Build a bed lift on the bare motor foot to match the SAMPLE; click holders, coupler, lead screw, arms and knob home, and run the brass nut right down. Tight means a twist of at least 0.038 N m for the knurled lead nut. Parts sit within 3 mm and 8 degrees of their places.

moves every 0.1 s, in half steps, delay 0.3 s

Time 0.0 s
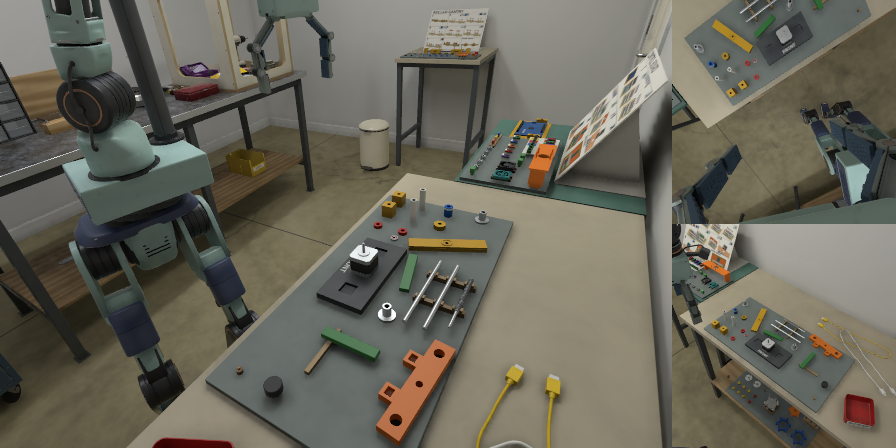C531 R478536445500600500425500433138e392448445

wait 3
Re499500492
hold
hold
Re502500490
hold
hold
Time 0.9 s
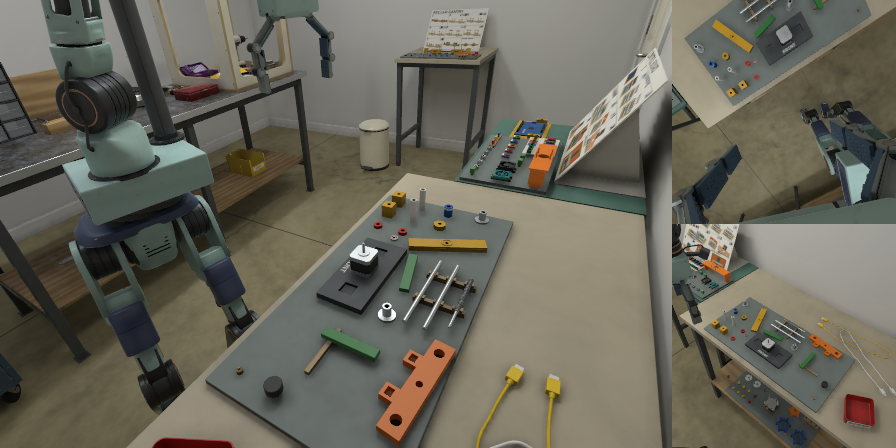C531 R478536445501600500425501434138e391448444

hold
hold
hold
B501500501
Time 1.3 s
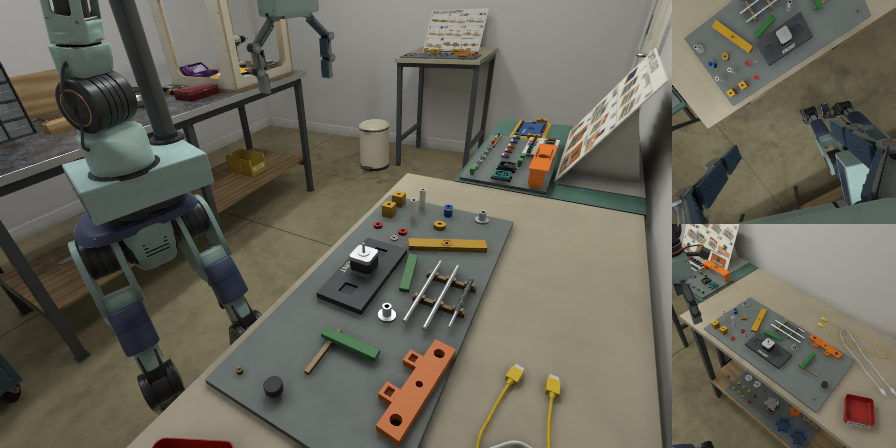C531 R478536445500600500425500433138e392448442

B506504508
B516512521
B527521535
B536527546
B542531554
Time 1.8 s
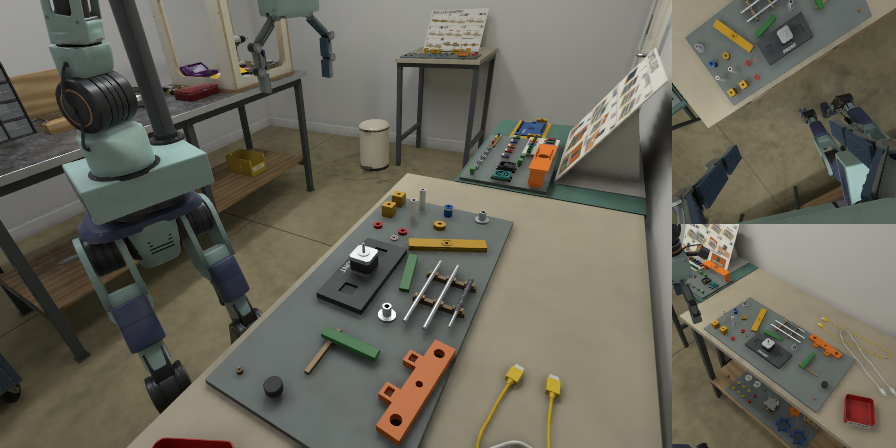C531 R480536446501600500427501432138e395448442

B544533557
B541532554
B535527547
B528521537
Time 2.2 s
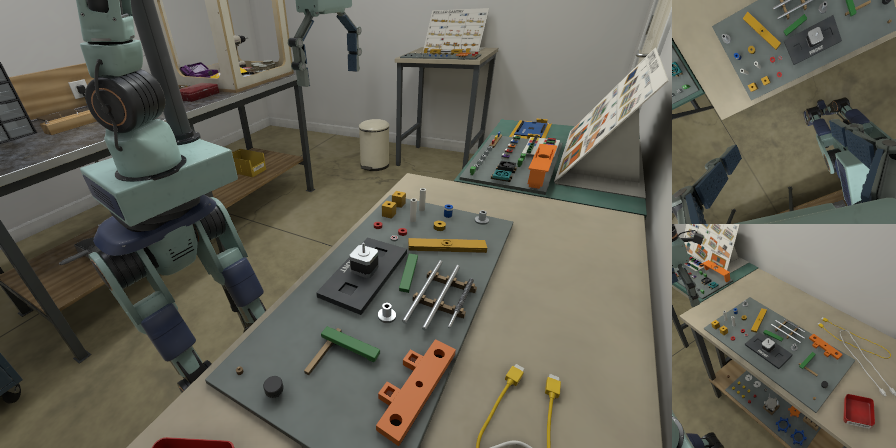C531 R500536459501600500437501422138e418448443

B517513523
B507505509
hold
hold
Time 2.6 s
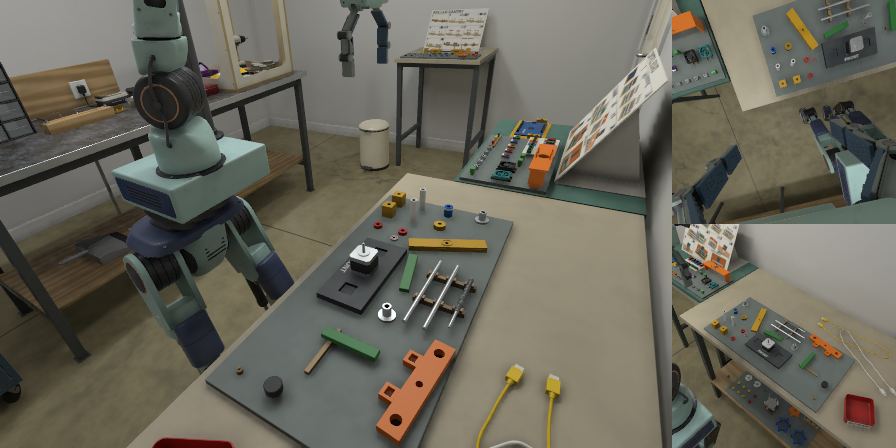C531 R516536473500600500448500415138e434448445

hold
hold
hold
R500502498500500500460
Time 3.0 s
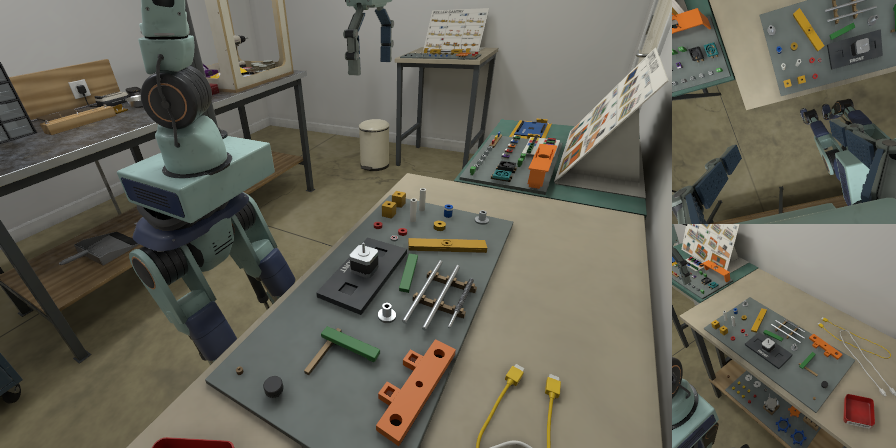C531 R516536473500600500449500414138e434448445

R505518495500500500460
R510538487500500500460
R514558478500502500460
R516572472500502500460
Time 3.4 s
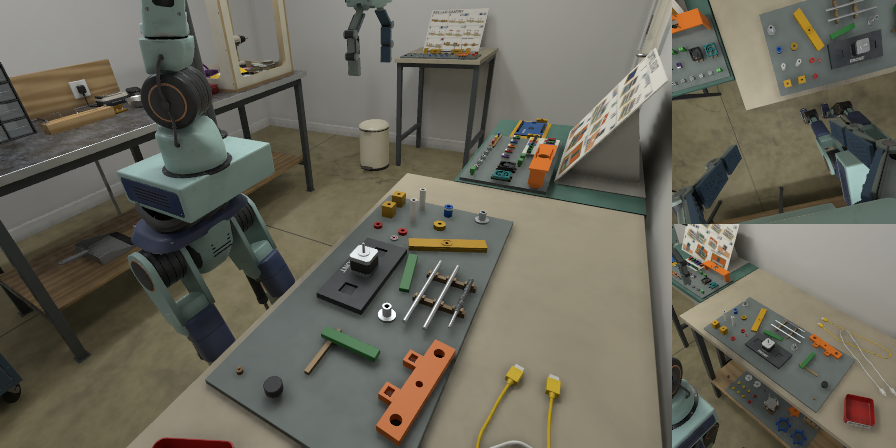C531 R516537473500600500449501414136e434448445

R521586469500502500460
R524596465500502498460
R526604462500502498463
R526600464
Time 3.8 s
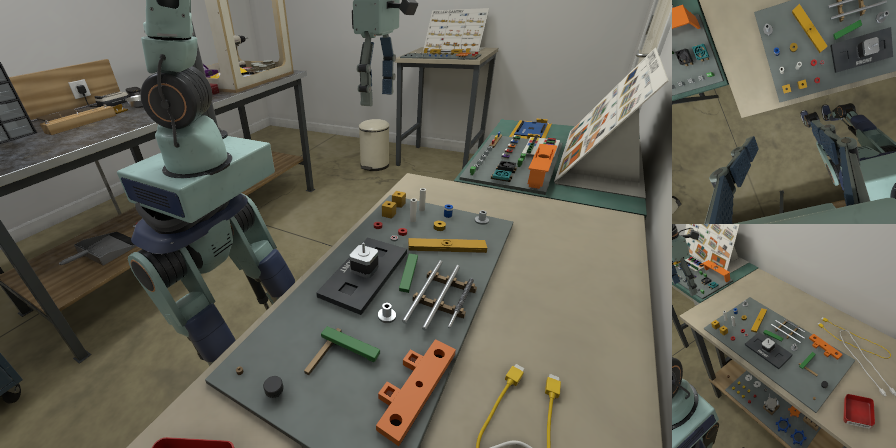C531 R520550468500600500448500415085e439450445

R524604461498502500500
R524598463498504498500
R518586473
R513574480
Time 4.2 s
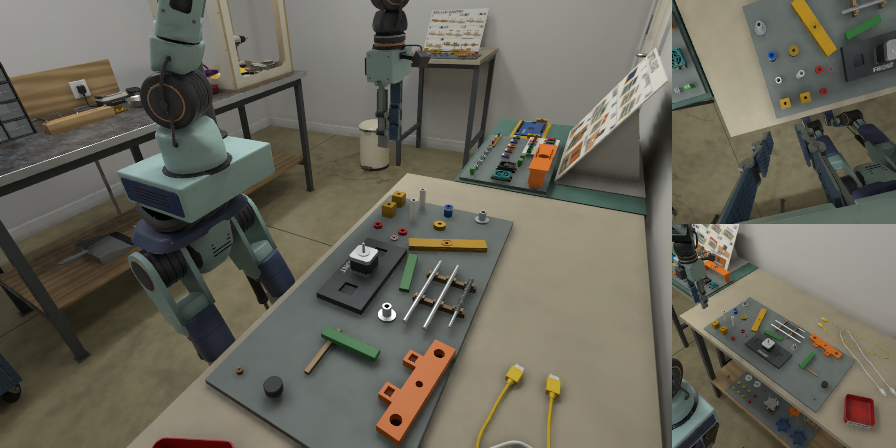C531 R525573460500600500447500416040e452454443

R508558489
R503540496
R500522500
hold
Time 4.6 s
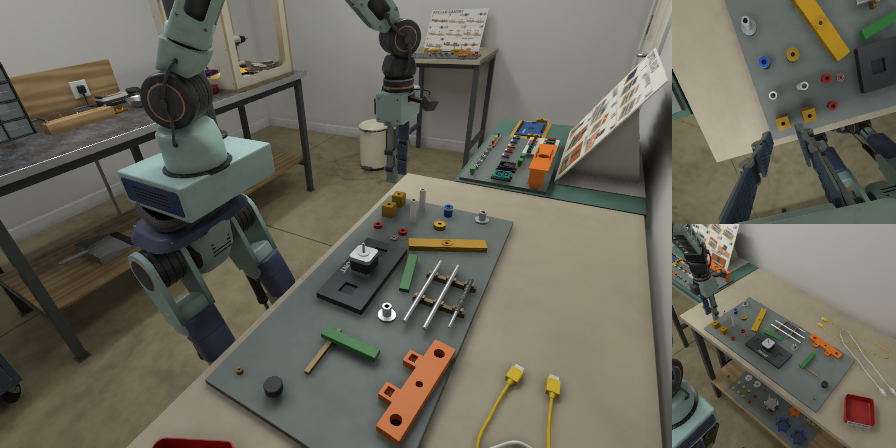C531 R529591455500600500445500416040e465460441

hold
hold
hold
R502518498
R505534497500498500500
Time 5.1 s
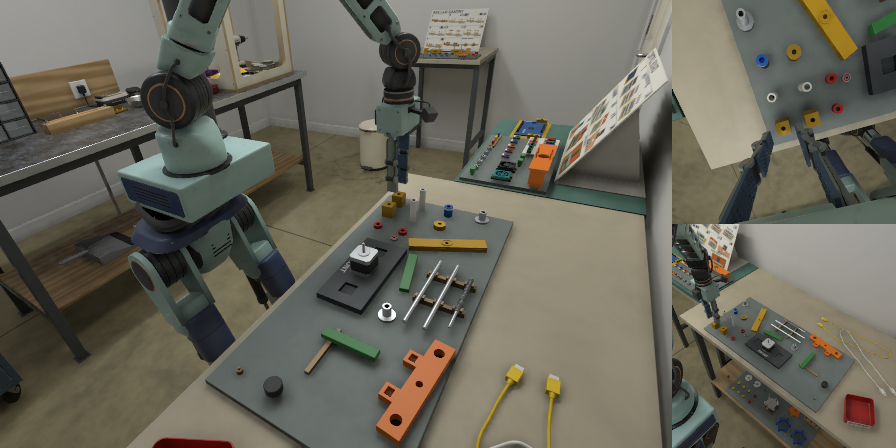C531 R529595454501600500445500416040e468463441

R505536497
R502526498500498500500
R500514500
hold
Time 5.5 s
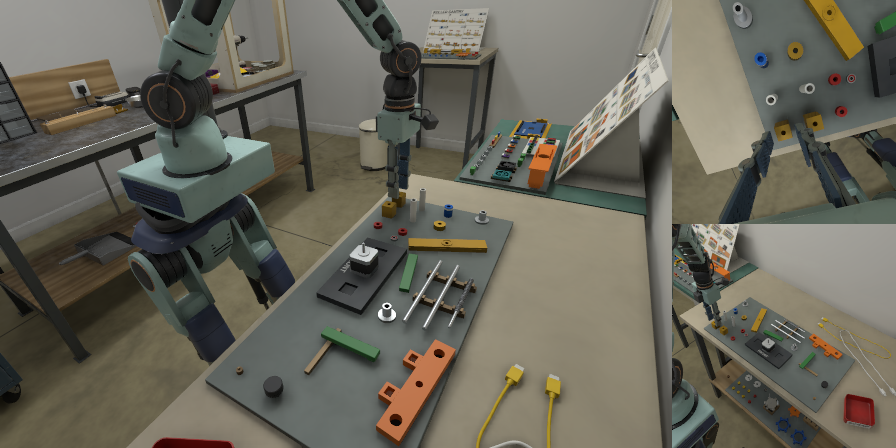C531 R530601454501600500446500416040e472465441

hold
R500500500500500500460
hold
hold
hold
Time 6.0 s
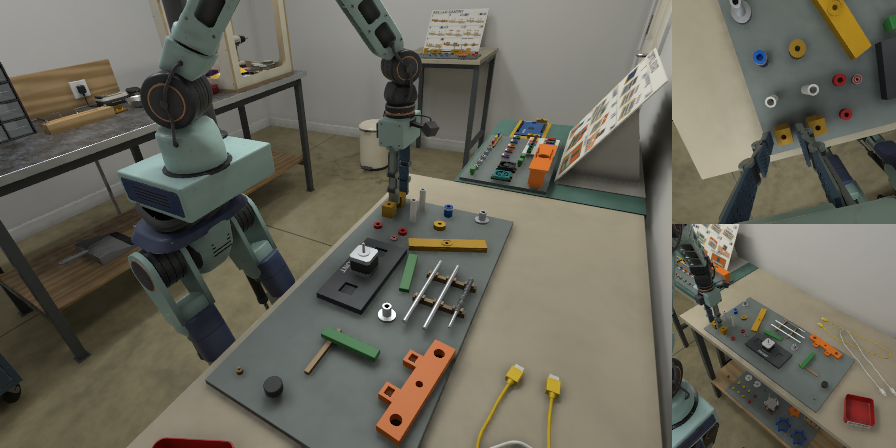C531 R530603454501600500446500416040e473466441

hold
hold
hold
hold
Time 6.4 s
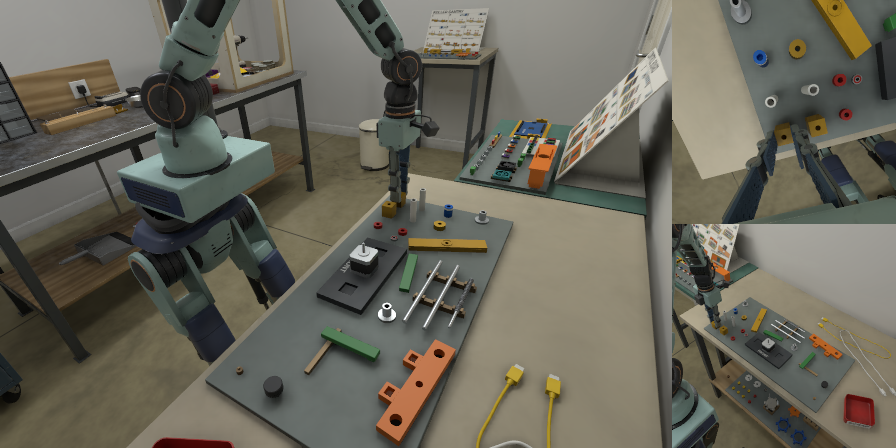C531 R530603454501600500446500416025e473466441

R500476500
R498452498500498500500
R494438485500488500500
R488440470500472500500
R482464447500454502500
R477490430500440502500
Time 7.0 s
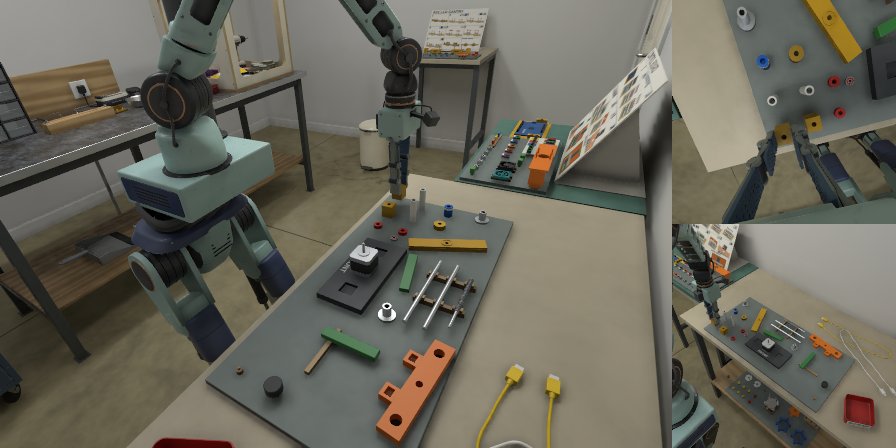C531 R530596453501600500448500415025e470464440

R476504421500434502500
R476504419500432502500
R475504423500432502500
R475504423498432502500
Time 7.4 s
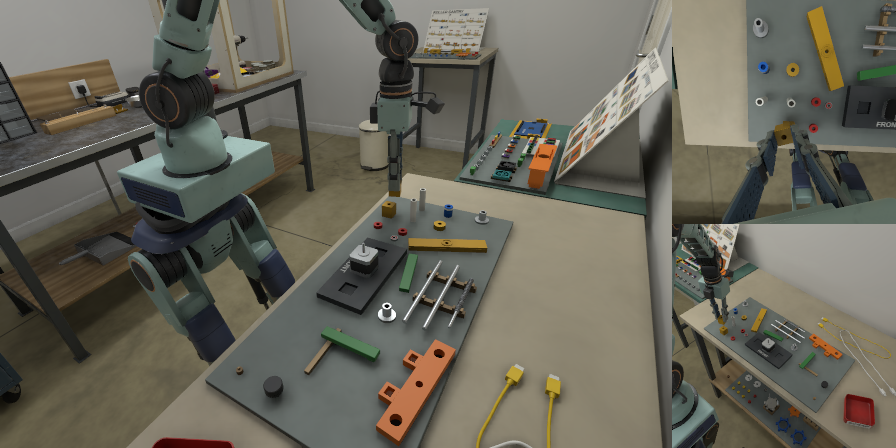C531 R525590438501600500489500401025e461459431

R475504423498432500500
R476502421500432500500
R474502421500432502500
R475506427500436502500
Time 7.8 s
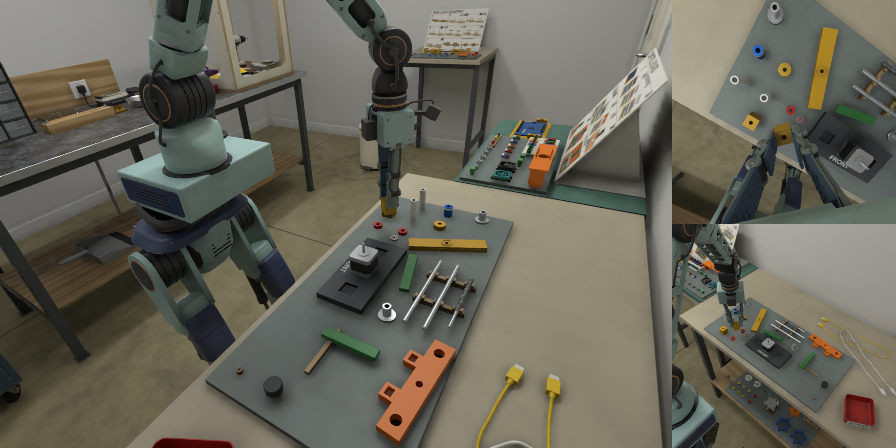C531 R521591424501600499533499406025e458459424

R480512436498442502500
R484518449498454500500
R490528470500472500500
R496532487
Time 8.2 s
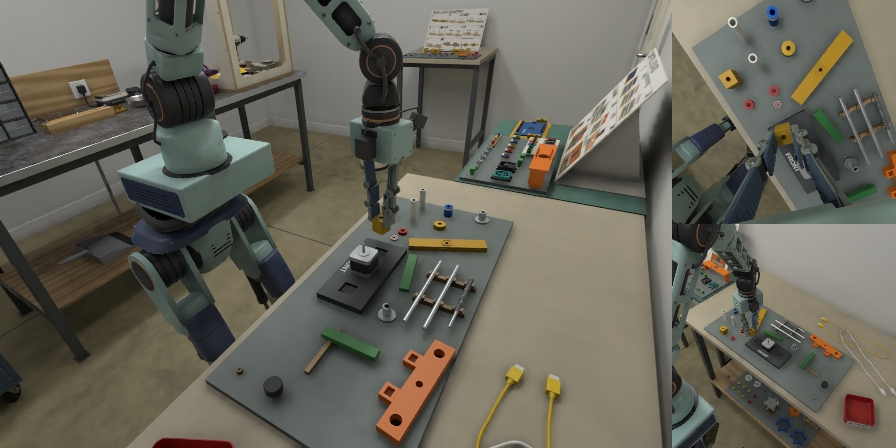C531 R515592405500600499578499437025e453460413

R501522496498498500500
hold
hold
R500498500500500500500
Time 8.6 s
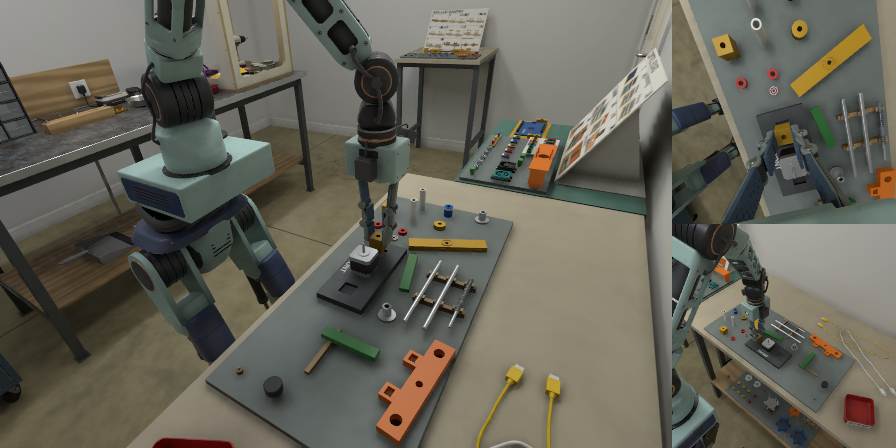C531 R513597401500600500585500447025e454462408

R500500500
R502504500502500500500
R502508502
R502510502
R500510500
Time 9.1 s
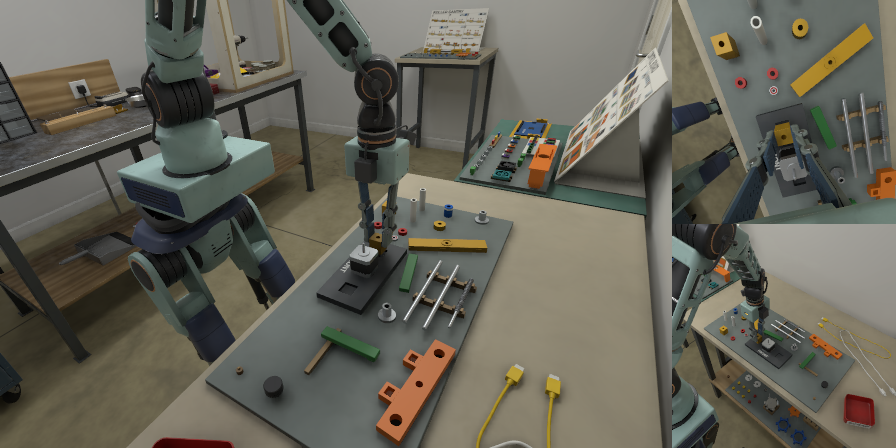C531 R513598401501600499585499447025e454462409

R500508500
R500510500
R500512500
R500510500
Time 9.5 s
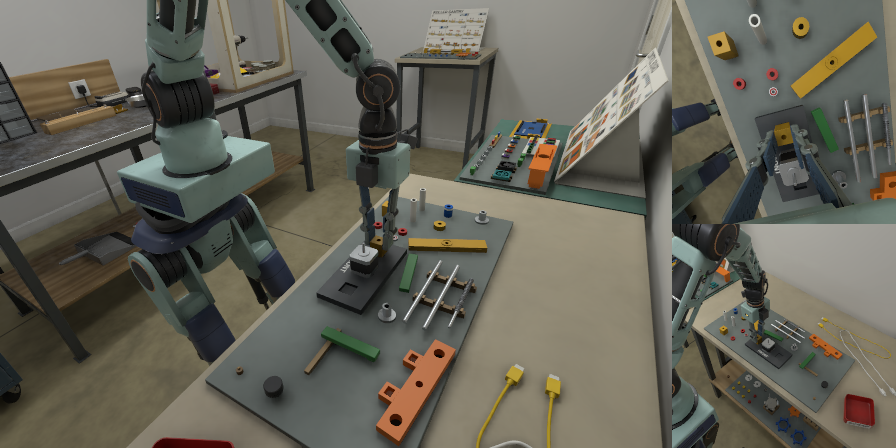C531 R514600402500600500585500448025e456463407

hold
hold
R500504500
R500498500
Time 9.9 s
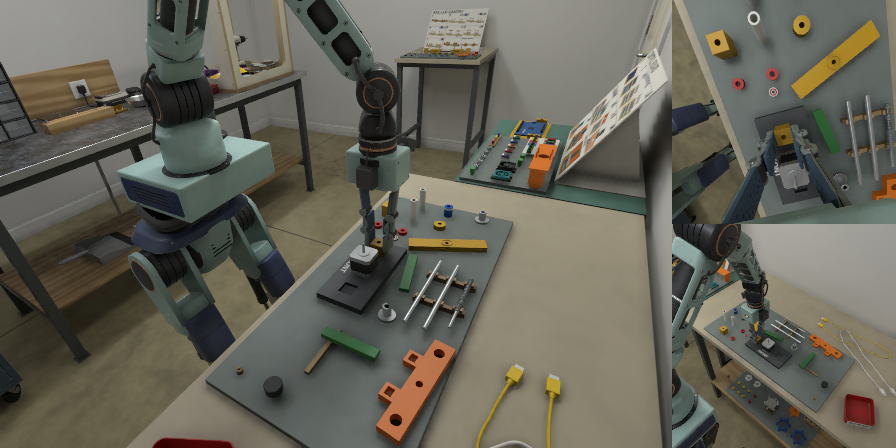C531 R514601402500600500585500447025e457464407

hold
hold
hold
R500500500500500500515
R500500500500500500508
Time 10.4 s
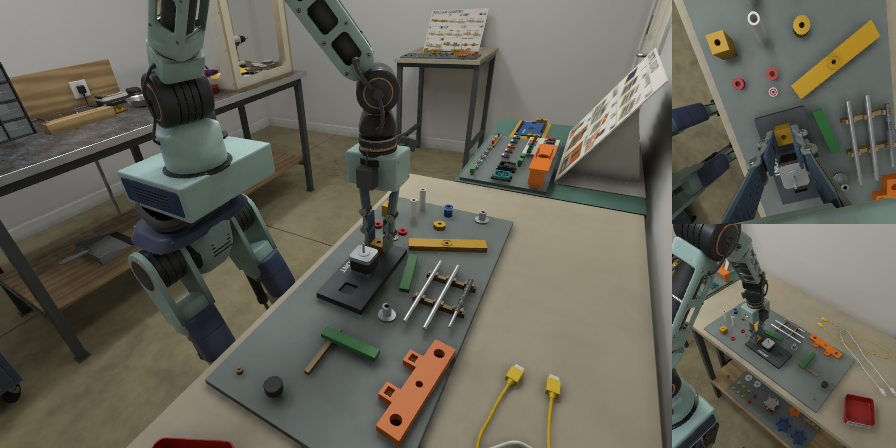C531 R514601402500600500585500447025e456464407

hold
hold
R500496500
R500478500
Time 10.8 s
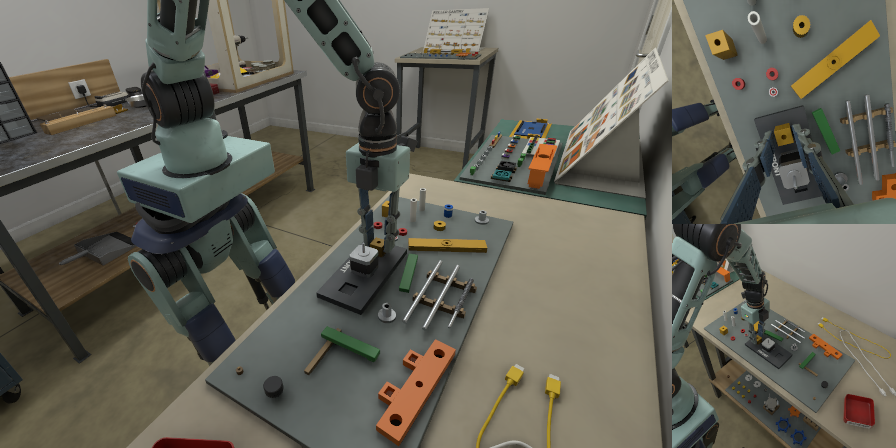C531 R514601402500600500585500447033e456464407

R501460504500500500507
R507458531
R514466563
R519478586
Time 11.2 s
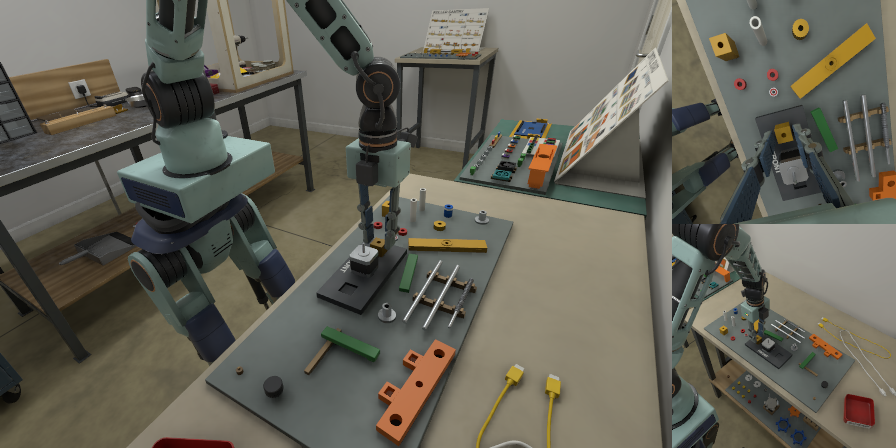C531 R514598402501600500585499447033e455463408

R521488596
R523494599
R523496599e522504526
R522500592
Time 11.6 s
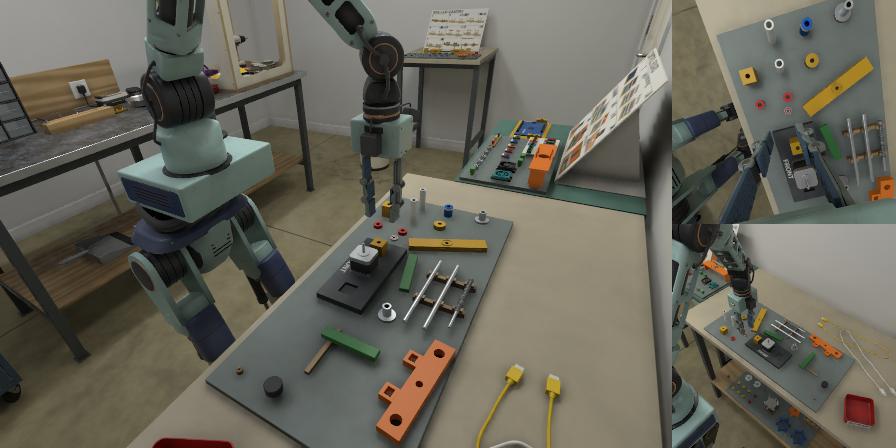C531 R517591416500600500585499447040e453459415

R518510580
R510524550
R505532523
R501524506
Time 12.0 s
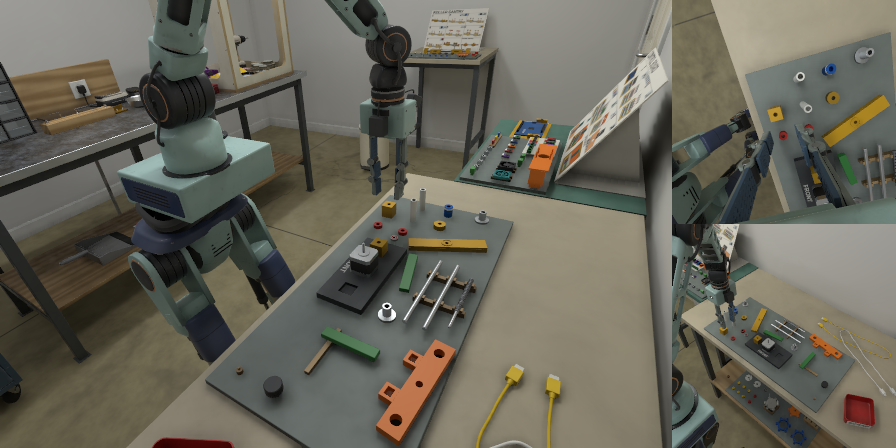C531 R522591437500600500585500447040e459460422

hold
hold
hold
hold
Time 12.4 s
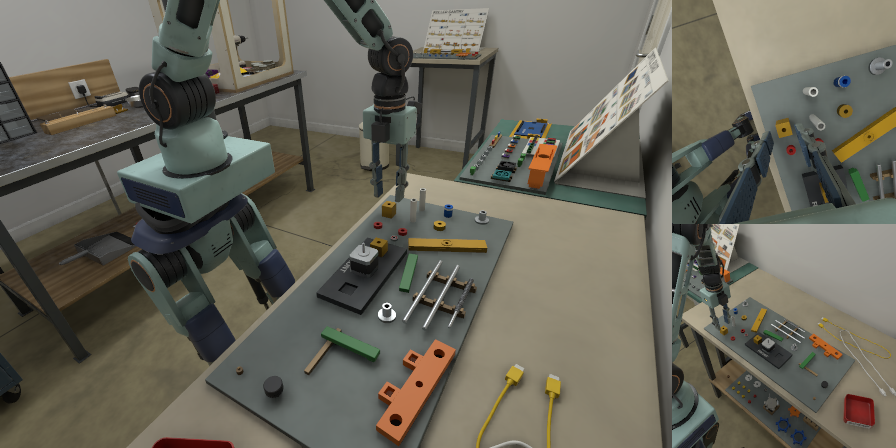C531 R523596442500600500585500447040e464462423

hold
R500518500500502500500
R502534500
R502534500500502500500
R500524500
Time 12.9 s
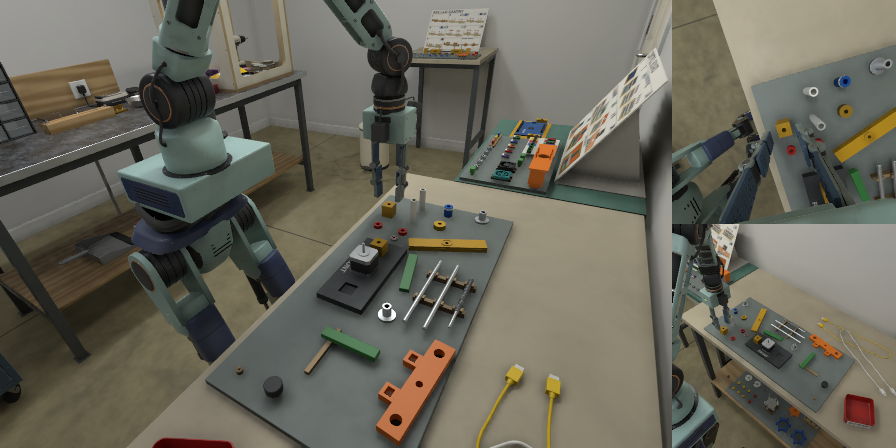C531 R523596442500600500585500447040e465463423

R498514500
hold
hold
R500498500500500500460
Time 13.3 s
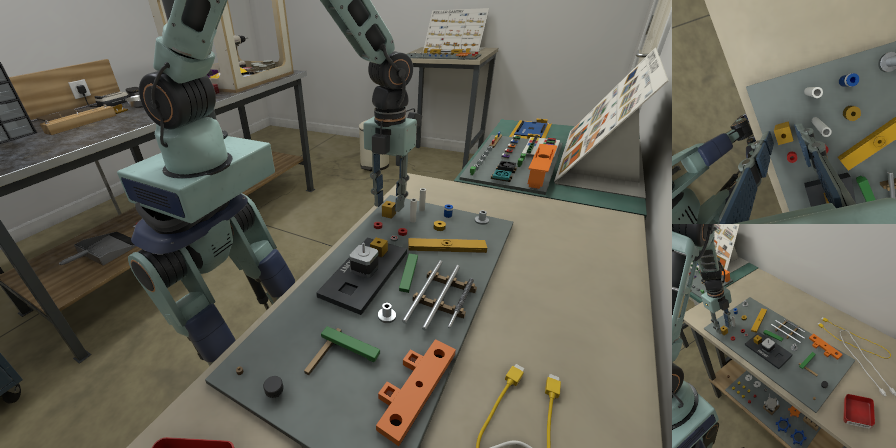C531 R523602442500600500584500446040e469466423

hold
hold
hold
hold
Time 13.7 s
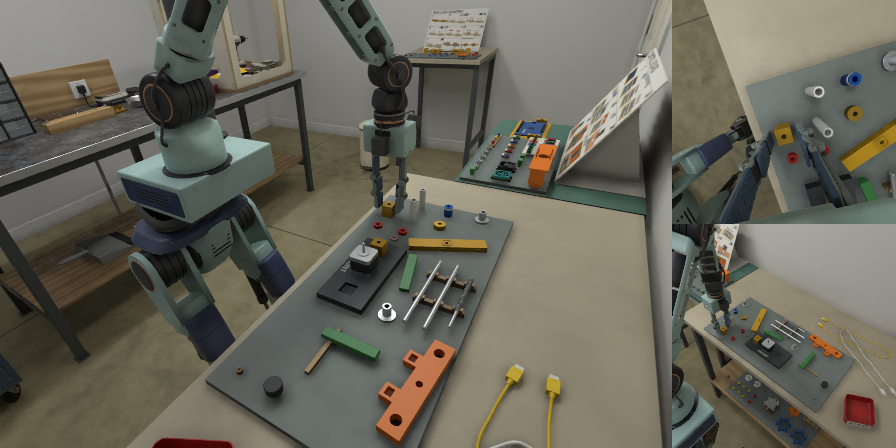C531 R523603442500600500584500446032e469466423

hold
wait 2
R500478500
R500454498
R494436485
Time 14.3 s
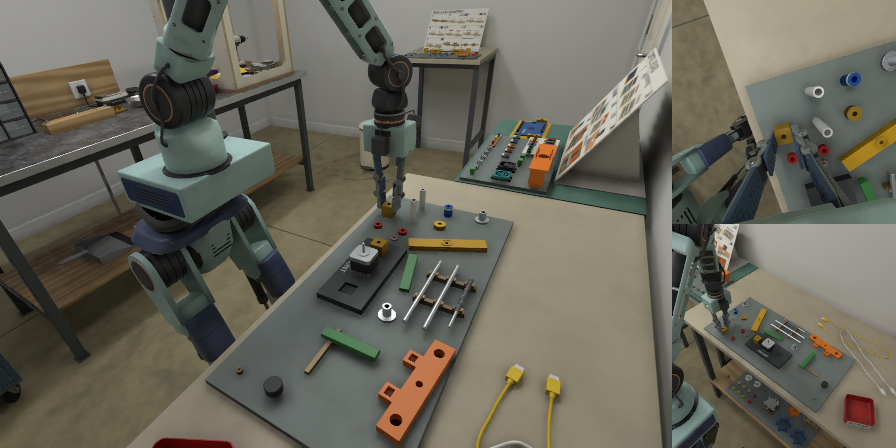C531 R523603442500600500584500446025e469466423

R487432466
R472448431
R463468401
R459478388502498500500
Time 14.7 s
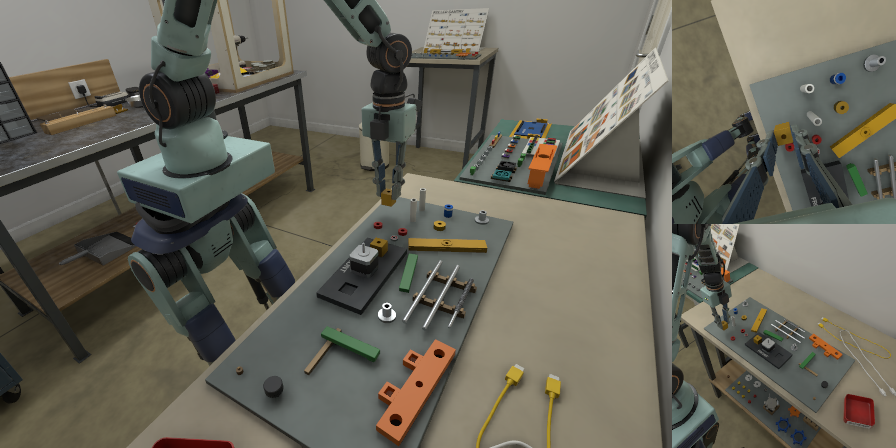C531 R522592440501600500584499446025e462461423

R457478384
R455478386
R457478388498500502500
R459480386
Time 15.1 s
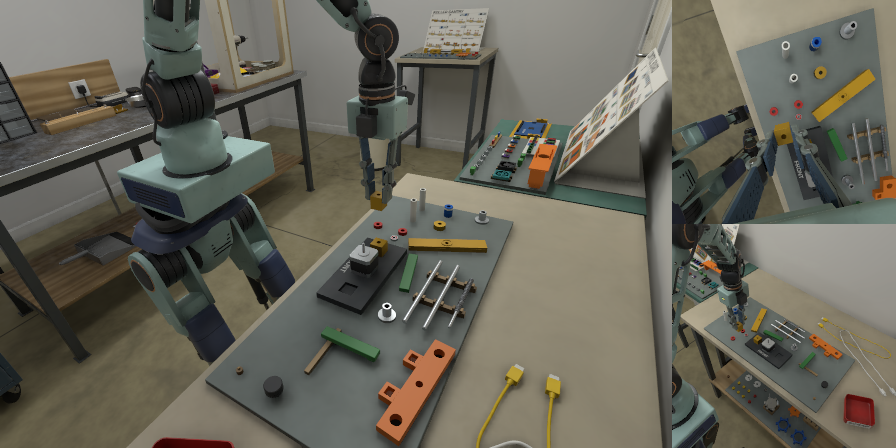C531 R513584415501600501585500447025e446455418

R457486386
R459514397
R466542408498498502500
R479564440
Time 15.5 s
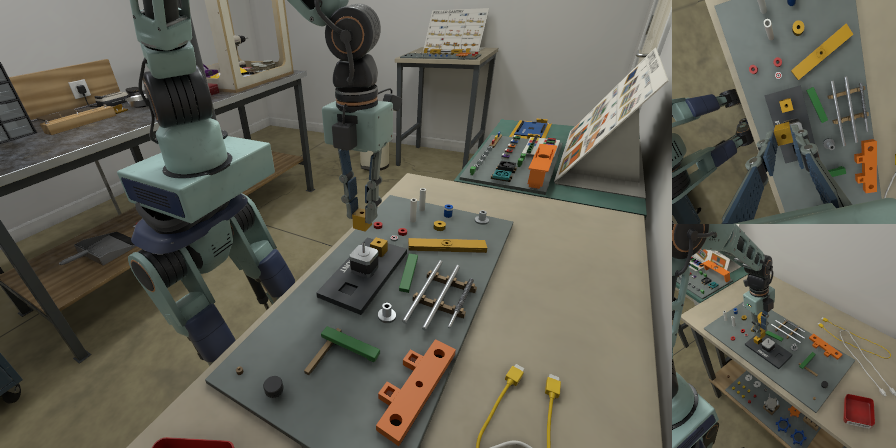C531 R503580390501600501585500447025e439454414

R490568472
R497558491
R500542498
R500522500
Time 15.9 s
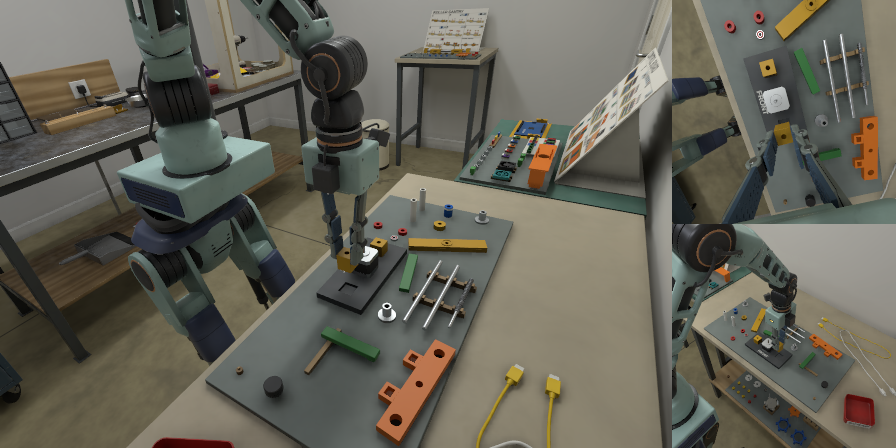C531 R498592376500600501585500448025e441460403

hold
hold
R502500502
hold
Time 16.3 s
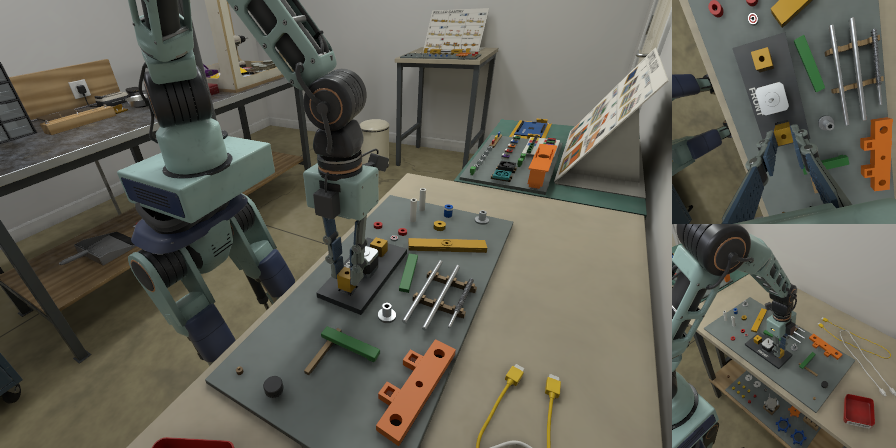C531 R498598375500600500585500448025e444462400

R500504500
R500508500
R500510502
R500508502
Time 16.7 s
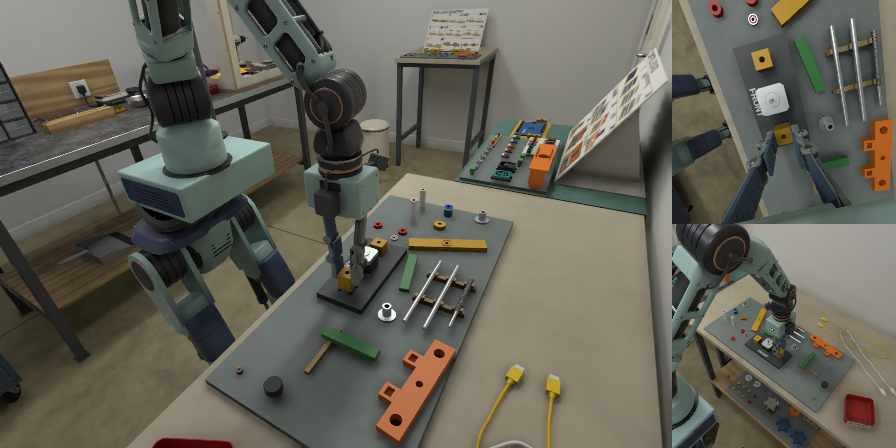C531 R498598376500600500585500448025e444462400

R500510500
R500512500
R502512500
R500508500
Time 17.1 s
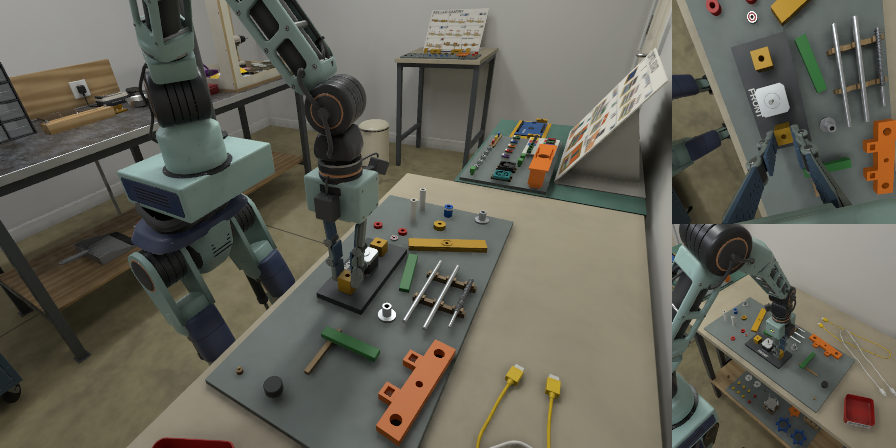C531 R498600376500600500585500448025e445463399

R500508500
hold
hold
R500504500
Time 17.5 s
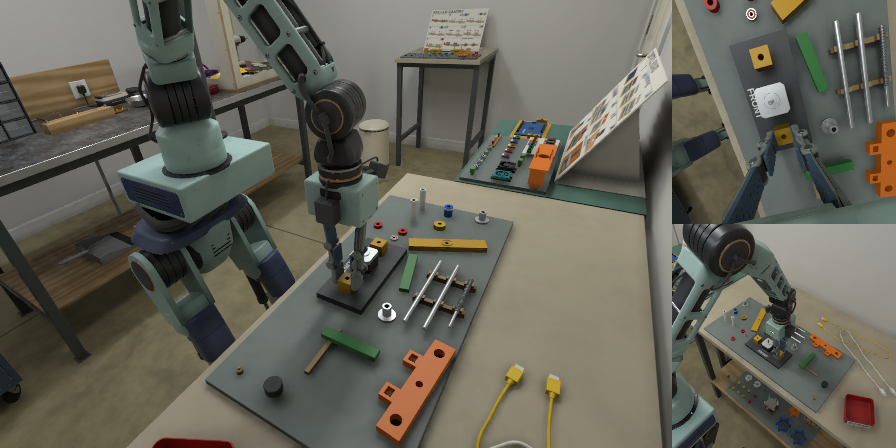C531 R498601376500600500585500448025e446464398

R500500500
R500498500
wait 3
R500500500500500500515
R500500500500500500508
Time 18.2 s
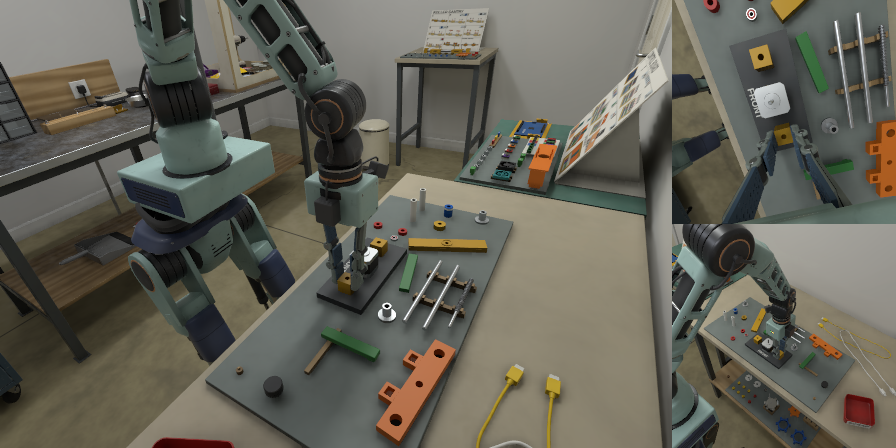C531 R498601376500600500585500448025e445464399

hold
hold
R500496500
R500476500
R502452502
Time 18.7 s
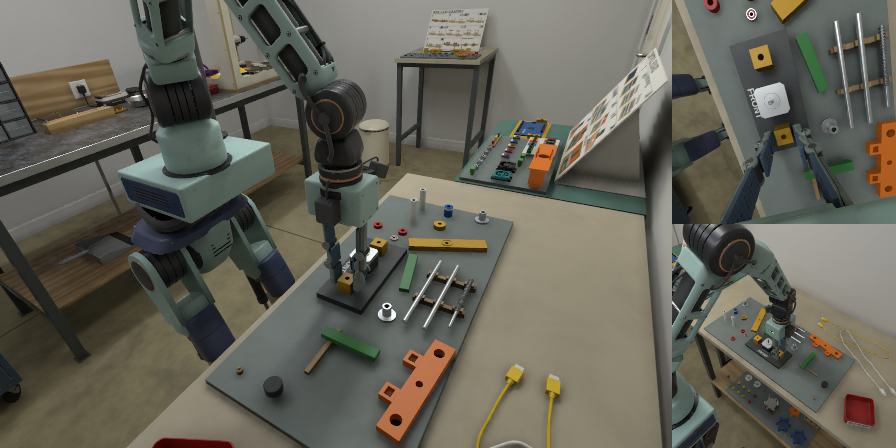C531 R498601376500600500585500448033e446464399

R510428512
R523420524
R550446554
R578482583
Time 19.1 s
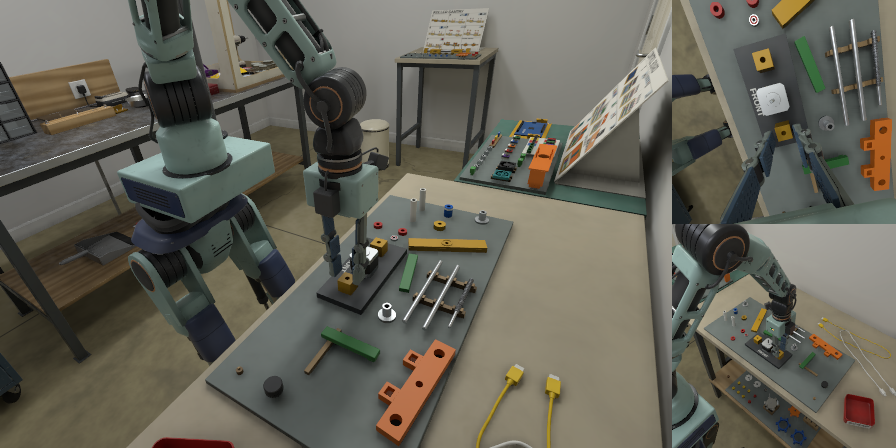C531 R498593376500600500585500448033e442460404

R591504593
R594506598
R590506597
R588506595
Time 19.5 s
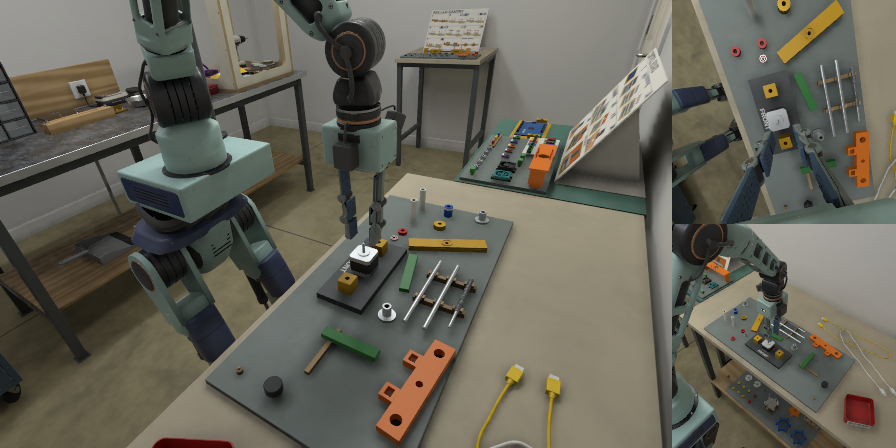C531 R508584387500600500585500448033e444458409

R592506597
R592506597
R590504595
R587508592501500496500
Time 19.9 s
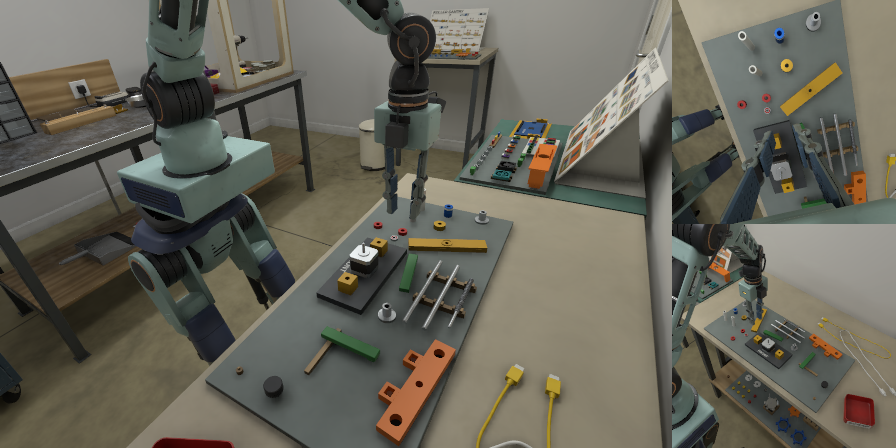C531 R531585411499600500585501448033e462464413

R573524578
R556540559
R534546532
R514544512
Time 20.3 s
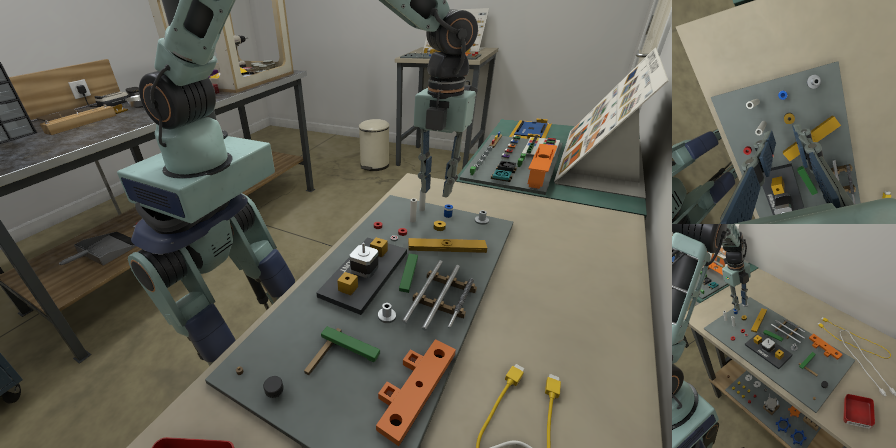C531 R550587432500600500585500448033e477473420

R502526500
R500508500
hold
hold
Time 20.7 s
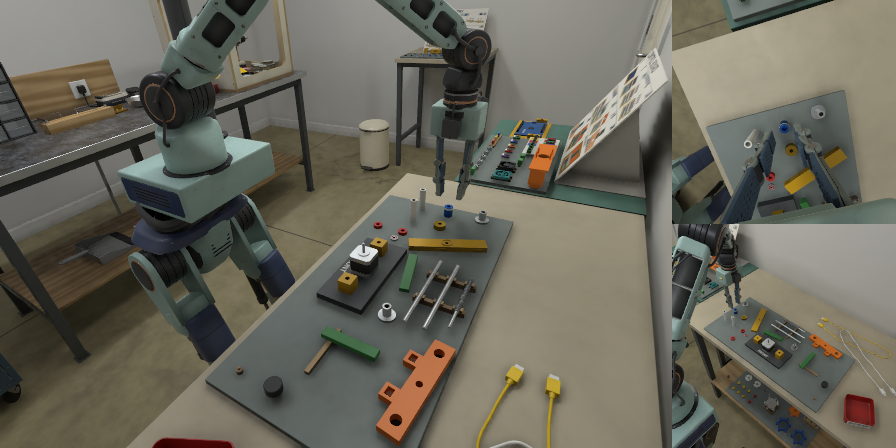C531 R556597438500600500585500448033e483479422

hold
hold
R498500500
hold
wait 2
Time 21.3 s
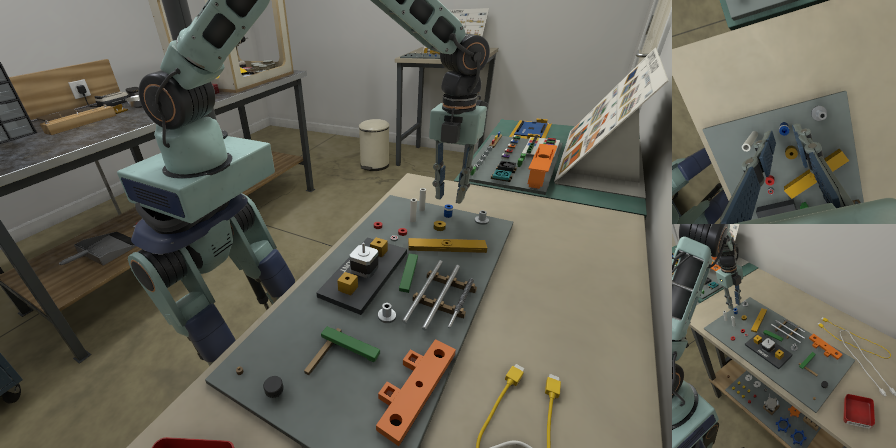C531 R556597438501600500585500448033e483479422

R500520498
R500538498e516522488
R500540498e516522490
R500530498
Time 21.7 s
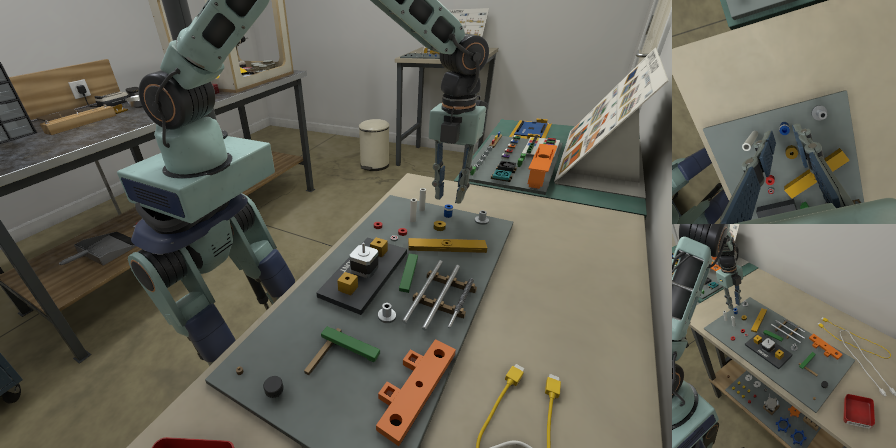C531 R556597438501600500585499448033e483479422

R500516500
hold
hold
R500498500500500500467
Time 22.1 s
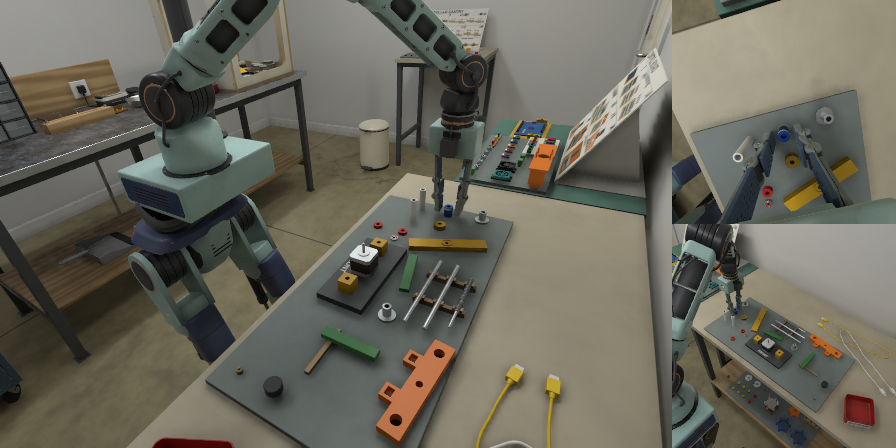C531 R556605438500600500585500448033e486483420

hold
R500500500
hold
hold
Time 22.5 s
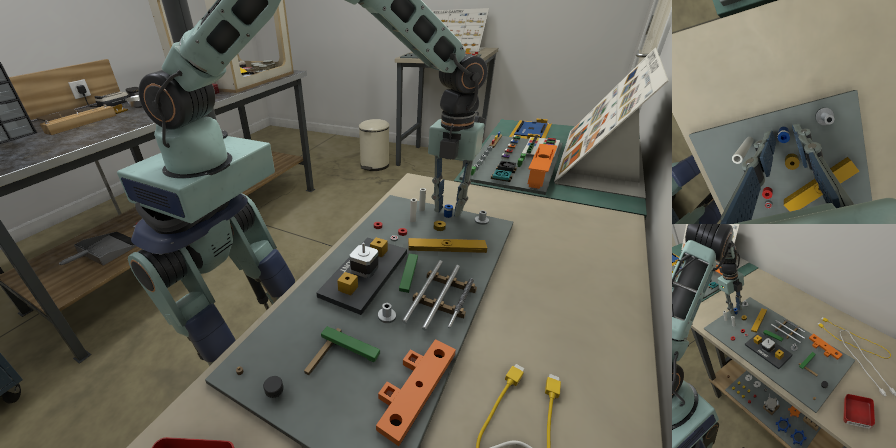C531 R556605438500600500585500448024e486483420

hold
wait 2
R500476500
R498452498
R484434485
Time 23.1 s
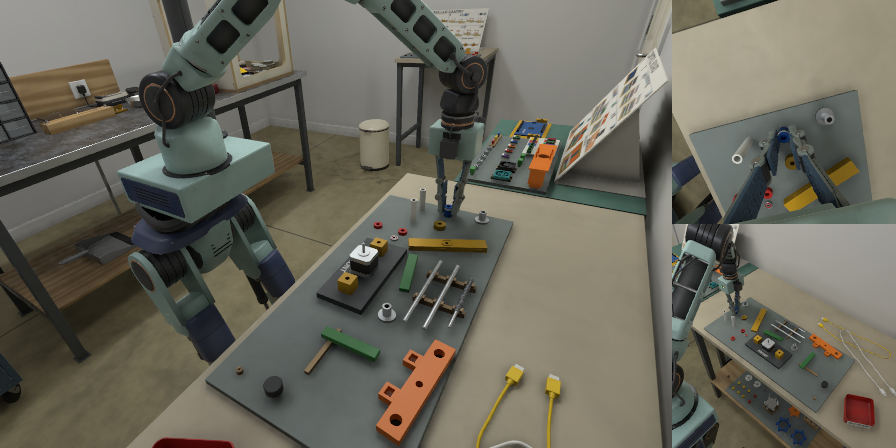C531 R556605438500600500585500448018e486483420

R466432468
R440446444
R419466423
R409476411
